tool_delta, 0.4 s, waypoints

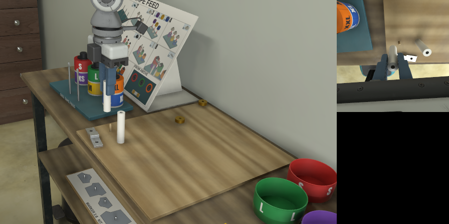R -121 378 858, 0 100 0, 61 0 -79, 18. Camera 1319, 3 45 89, 100 -7 0

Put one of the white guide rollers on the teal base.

R502349436499499500495
